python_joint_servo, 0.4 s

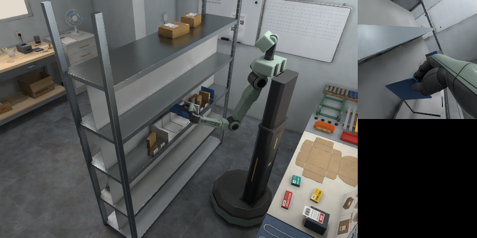R joints -58 15 98 -78 -96 136, 565 297 217, 91 7 -40, 13 -98 14, 0, tips 19 47 148, 30 65 150, 8 66 150, -13 52 68. Torso joints 697. Base. Camera -730 1636 1440, 57 -57 -58, -70 -71 1
arm.servo_j([-1.007, 0.262, 1.711, -1.357, -1.682, 2.382])
arm.gripper.move(0.000)
arm.move_thumb(0.019, 0.047, 0.148)
arm.move_index(0.030, 0.065, 0.150)
arm.move_middle(0.008, 0.066, 0.150)
arm.move_ring(-0.013, 0.052, 0.068)
torso.move(0.697)
base.move(0.000, 0.000, 0.000)

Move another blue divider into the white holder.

arm.servo_j([-1.008, 0.269, 1.656, -1.374, -1.687, 2.443])
arm.move_thumb(0.021, 0.065, 0.142)
arm.move_index(0.028, 0.056, 0.147)
arm.move_middle(0.007, 0.059, 0.146)
